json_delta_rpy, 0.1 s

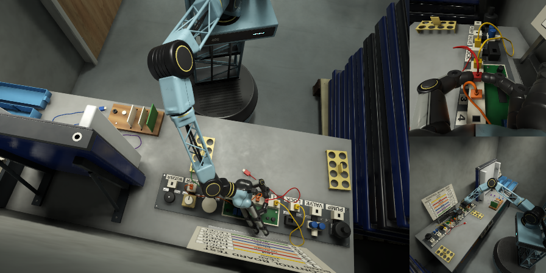R 904 42 66, 31 82 -47, 94 -35 0, 13, tips 0 -20 156, 30 126 156, 0 17 159, -30 126 156. Base. Camera 993 -209 1140, -36 3 -93, 15 99 -3

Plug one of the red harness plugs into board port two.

{"arm": {"position": {"x": 0.0, "y": 0.1, "z": -1.6}, "grip": 0.00}}
